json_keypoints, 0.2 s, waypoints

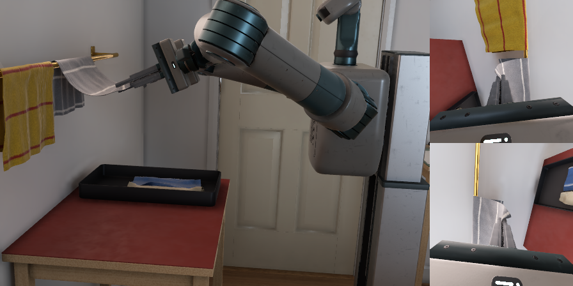R 638 46 387, 91 0 -41, -41 1 -91, 2. L 639 204 391, 91 0 -41, 41 0 91, 2. Base. Camera 275 1408 539, 10 -97 -23, -99 -11 3
{"right": {"points": [528.0, 46.1, 435.5, 642.2, 45.9, 396.9, 633.0, 46.0, 376.5]}, "left": {"points": [529.6, 203.6, 439.3, 643.7, 203.7, 400.5, 634.8, 203.8, 380.5]}, "base": [0.0, 0.0, 0.000]}

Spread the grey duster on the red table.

{"right": {"points": [511.6, 46.2, 476.7, 618.2, 46.0, 420.6, 607.3, 46.1, 403.6]}, "left": {"points": [513.8, 203.5, 479.6, 620.2, 203.5, 423.2, 609.4, 203.6, 406.4]}, "base": [0.0, -0.1, 0.000]}
